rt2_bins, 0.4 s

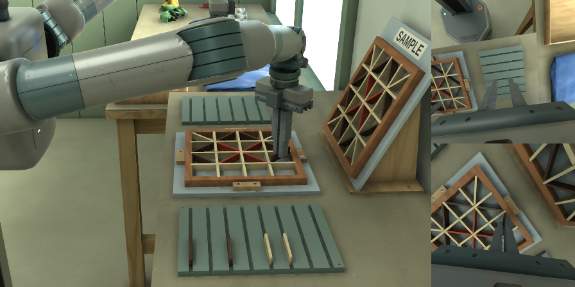R 660 12 34, 1 0 -100, 70 -71 1, 5. L 529 371 156, 0 0 -100, 0 100 0, 30. Camera 455 -1127 602, 4 90 -43, 100 -4 0

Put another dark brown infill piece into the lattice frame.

0 128 128 117 128 129 129 255 128 128 128 128 128 128 195
